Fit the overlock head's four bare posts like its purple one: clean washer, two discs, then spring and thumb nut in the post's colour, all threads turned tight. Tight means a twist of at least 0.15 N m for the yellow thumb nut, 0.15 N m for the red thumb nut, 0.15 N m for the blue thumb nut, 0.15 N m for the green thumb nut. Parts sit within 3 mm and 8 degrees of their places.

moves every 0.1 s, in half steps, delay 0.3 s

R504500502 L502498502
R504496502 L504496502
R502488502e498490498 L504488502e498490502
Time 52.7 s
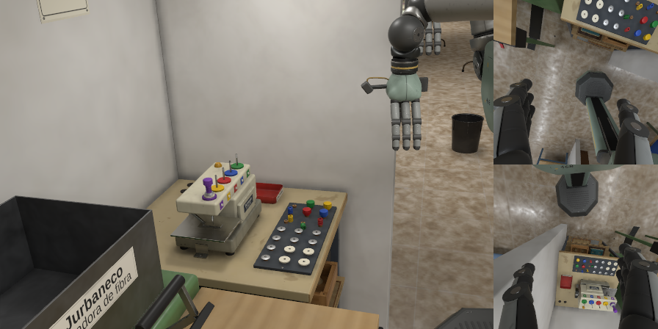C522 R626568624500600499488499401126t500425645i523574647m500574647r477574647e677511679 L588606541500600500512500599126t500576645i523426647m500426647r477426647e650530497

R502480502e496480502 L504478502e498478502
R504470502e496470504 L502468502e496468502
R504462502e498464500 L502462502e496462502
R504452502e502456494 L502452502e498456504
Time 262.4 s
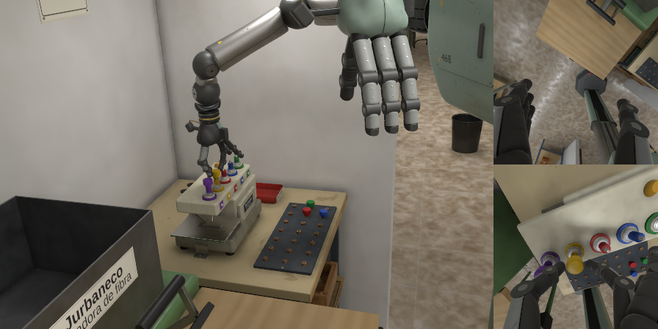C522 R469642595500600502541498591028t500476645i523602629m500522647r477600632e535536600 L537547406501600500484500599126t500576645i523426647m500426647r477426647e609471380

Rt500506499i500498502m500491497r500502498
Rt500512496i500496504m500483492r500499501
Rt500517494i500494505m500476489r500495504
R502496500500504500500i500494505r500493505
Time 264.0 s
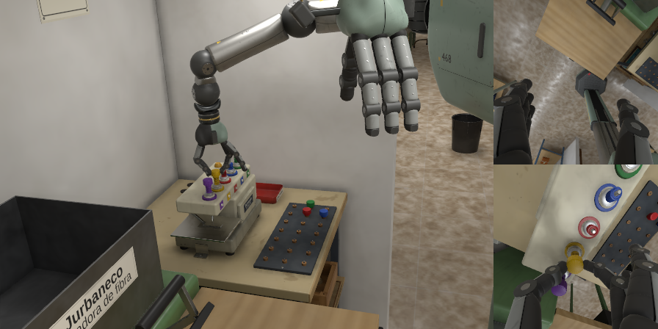C522 R469643594502600500600498504020t500479644i523585641m500517646r477580644e536543601 L537547406501600500484500599126t500576645i523426647m500426647r477426647e609471380

R504498501500608502500e501508504
R504498501500608502500
R504498501500604500500e500504500
R504498501500608500500
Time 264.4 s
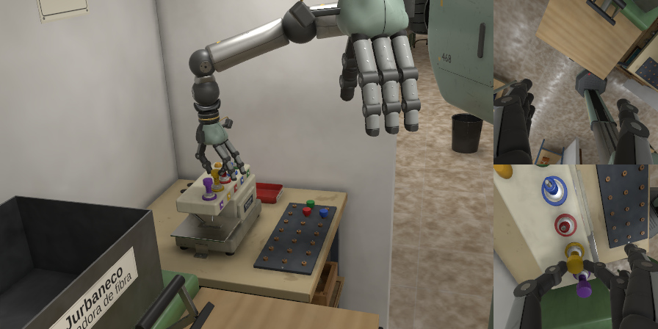C522 R469643594501600498572498430020t500479644i523578645m500517646r477578645e537546602 L537547405501600500484500599126t500576645i523426647m500426647r477426647e609471380

R504498501500608500500e498502500
R506498501500606500500
R506498501500608500500
R506498499500608500500e498504498
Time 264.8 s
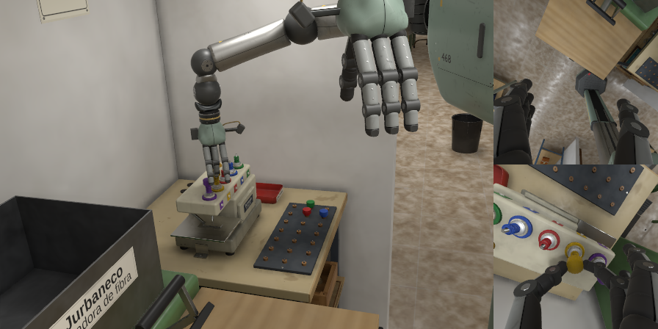C522 R469643594499600498500498400020t500479644i523578645m500517646r477578645e538547604 L537547406501600500484500599126t500576645i523426647m500426647r477426647e609471380

R506498499500604500500
R506498499500606500500
R506498499500606498500
R506498499500606498500
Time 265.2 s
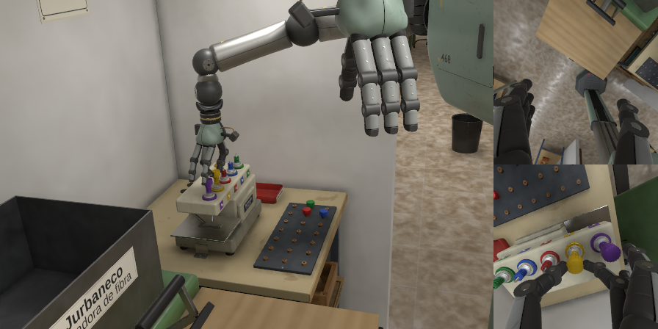C522 R469643595498600499428497431020t500479644i523578645m500517646r477578645e540548605 L537547406501600500484500599126t500576645i523426647m500426647r477426647e609472380

R506498497500606500500
R506498497500606500500e497508493
R506498497500606500500
R506498497500602500500t500511496m500482493
